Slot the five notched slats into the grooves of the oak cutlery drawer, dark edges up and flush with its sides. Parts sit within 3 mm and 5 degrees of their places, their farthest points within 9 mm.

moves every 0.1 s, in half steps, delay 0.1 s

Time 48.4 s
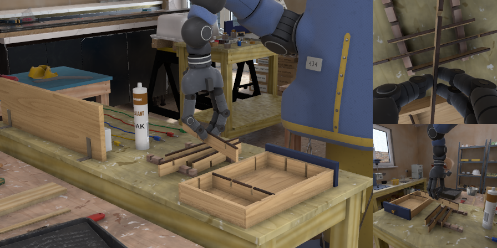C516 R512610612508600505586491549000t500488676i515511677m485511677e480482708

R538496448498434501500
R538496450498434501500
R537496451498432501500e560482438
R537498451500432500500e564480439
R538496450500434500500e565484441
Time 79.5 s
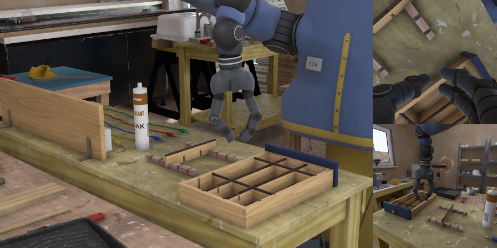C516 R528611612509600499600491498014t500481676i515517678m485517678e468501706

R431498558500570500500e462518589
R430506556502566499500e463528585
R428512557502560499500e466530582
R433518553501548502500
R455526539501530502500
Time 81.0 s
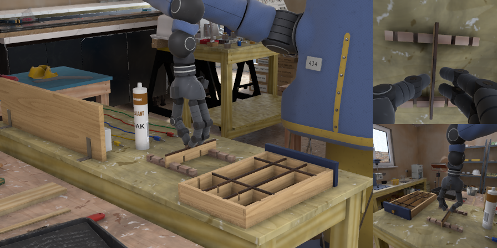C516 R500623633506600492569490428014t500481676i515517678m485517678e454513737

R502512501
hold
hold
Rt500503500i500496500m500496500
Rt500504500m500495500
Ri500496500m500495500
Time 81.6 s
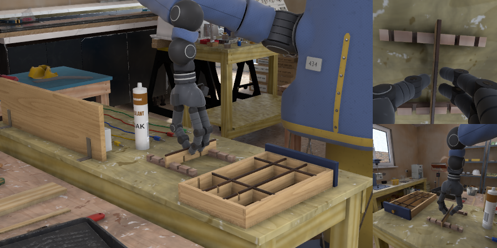C516 R500626634506599492569490429011t500482676i515516678m485516678e453514737

Rt500504500i500495500m500495500
Rt500504500m500495500
Rt500504500i500495500m500495500
Rt500503499i500497499m500497499
Rt500512494i500491495m500491495
Rt500520490i500485493m500485492
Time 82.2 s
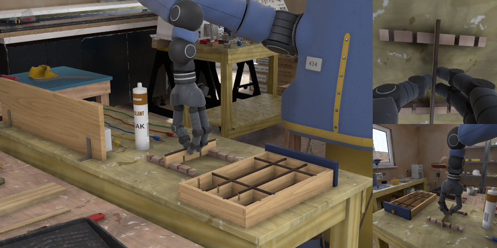C516 R500626634506599492569490429001t500487676i515510678m485510678e453514737

Rt500521488i500484492m500483491
Rt500521489m500483492
Ri500484493
Rt500520490
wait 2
R504474499
R504450493500498500500
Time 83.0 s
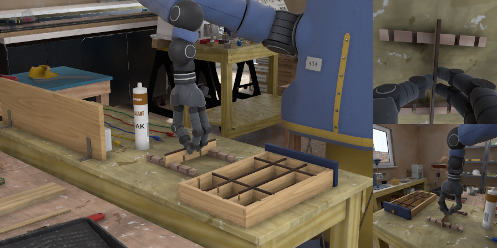C516 R500625634506599492569490429000t500488675i515510677m485510677e454513737

R510434468500492500500
R518432437500480500500e527458447
R526450410501460502500e535460414
R528472397501444502500e538472396
R528492397500436500500e540484394
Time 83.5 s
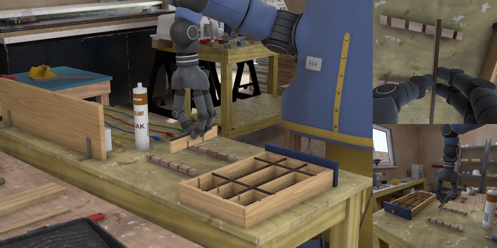C516 R504611618507600494583491446000t500488675i515510677m485510677e462503720

R527496400500432500500e544486395
R525496402498432501500e551486395
R527496402498432501500e557484398
R527498402498432501500e564486398
R527498402498432501500e572488398
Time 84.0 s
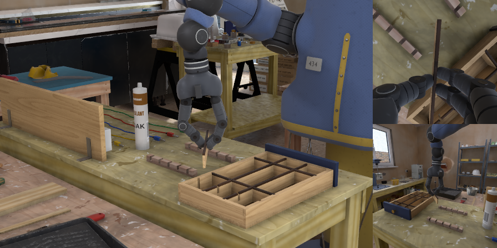C516 R511610591510599501599490506000t500488675i515510677m485510677e478498691

R527498402498432501500e578490398
R527498402497434503500e587490398
R527500400497442503500e589498401
R528504403498452501500e589508406
R521510424498470501500
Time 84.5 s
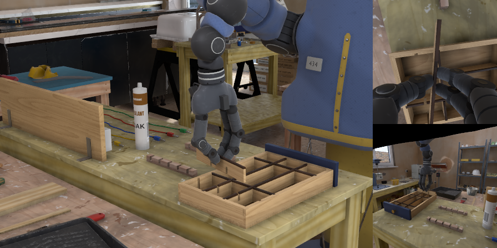C516 R518611567508599506581490558000t500488675i515510677m485510677e497495669

R514514451497486503500
R506510478
hold
hold
hold
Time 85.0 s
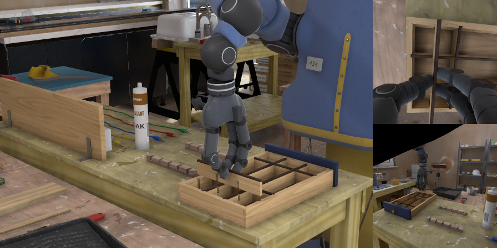C516 R521614554507600506572491569000t500488675i515510677m485510677e507498658

R502506501
R503514503499498502500
R503514503
R502508501
R502506499
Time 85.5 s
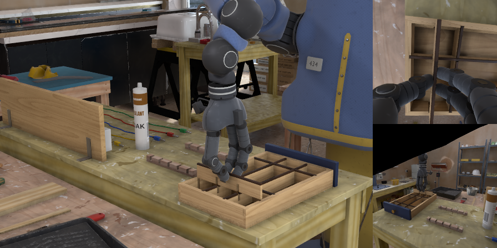C516 R521617555506600506571492570000t500488675i515510677m485510677e506499658

R502504499
R504506501499500502500
R505508503495500505500
R507508502492500508500
R507506504492500508500
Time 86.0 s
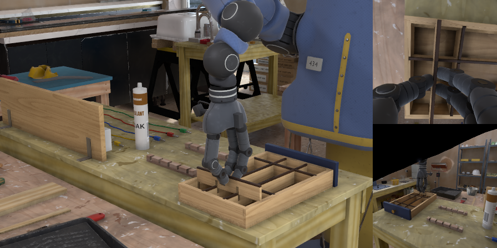C516 R521619555503600503572496570000t500488675i515510677m485510677e504499659

R507504502494500508500
R506506500495500505500
hold
hold
hold
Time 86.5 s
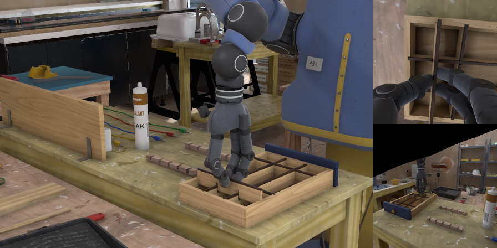C516 R522620555498600498572502570000t500488675i515510677m485510677e503499661

R499506498505500495500
R499512496510500491500i500483492
R499518496510500491500
R501520498507500494500
R502520499503500495500
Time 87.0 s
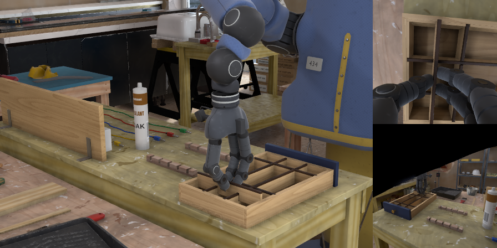C516 R521623555504600504571494570000t500488675i515510677m485510677e504503657

R502518499501500498500
R502516499502500499500
R502514499
R502510499
hold
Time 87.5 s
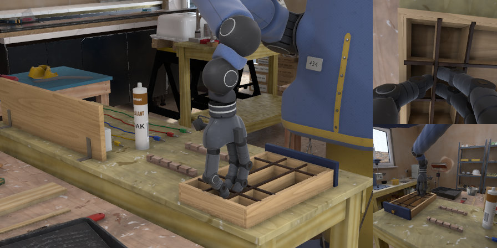C516 R521626555506600506571492570000t500488675i515510677m485510677e504505656

hold
R502502499
R502498499
R502496499
R502494499
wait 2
R502500499
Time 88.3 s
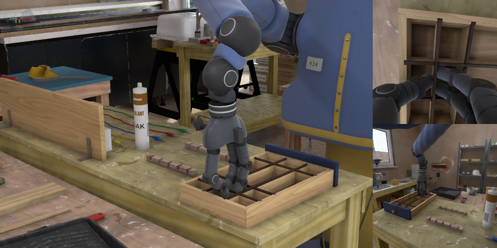C516 R521626555506600506571492570000t500488675i515510677m485510677e504505656

R502506499t500515493i500487495m500488495
Rt500505498i500495498m500496498
Rt500499500i500501500m500501500
Rt500498500i500502500m500502500
Rt500497500i500503500m500503500
Rt500497500i500503500m500503500
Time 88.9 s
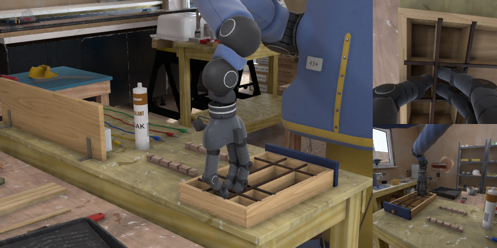C516 R521627555506600506571492570005t500486676i515513678m485512678e504506656

Rt500497500
R504498501t500499500i500502500m500503500
Rt500499500i500502500
Rt500499501i500502500m500502500
Rt500498501
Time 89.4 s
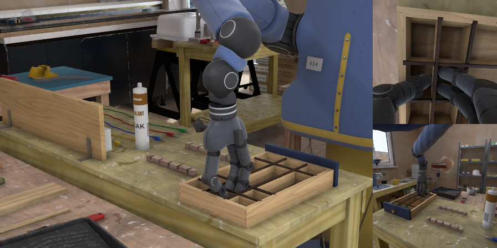C516 R521627555506600506571492570013t500482676i515517678m485517678e503506656

Rm500501500
hold
R502494501t500496500i500505500m500505500
R502480499t500487500i500513500m500513500
R502460499t500485500i500515500m500515500
R502436499e518468506
R502418501e525458508
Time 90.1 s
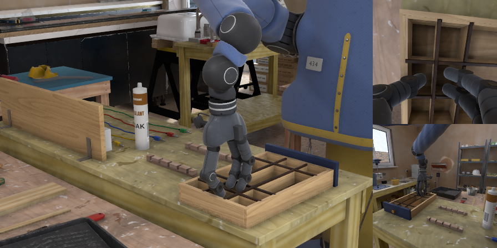C516 R521622555506600506571492570038t500469677i515529678m485529678e505501657

R502412501e527458509
R502418499e528464505
R501434498e525472502
R502454499
R502476499
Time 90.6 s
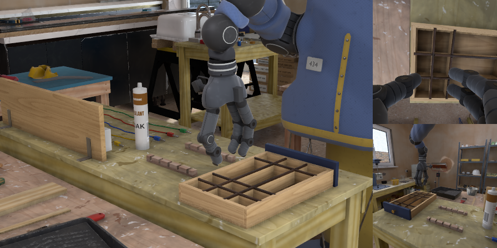C516 R521601555506600505571492570045t500466677i515533678m485533678e511490661

hold
hold
hold
hold
hold
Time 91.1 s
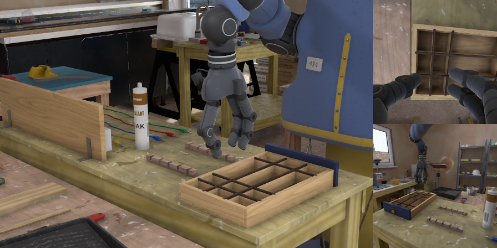C516 R521600555506600506571492570045t500466677i515533678m485533678e511490660

hold
hold
hold
hold
hold
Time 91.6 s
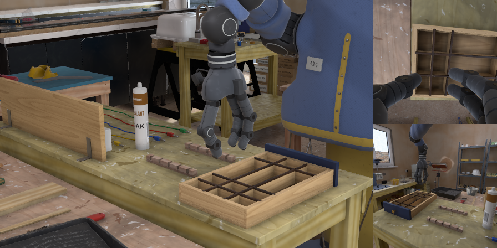C516 R521600555506600506571492570045t500466677i515533678m485533678e511490660

done
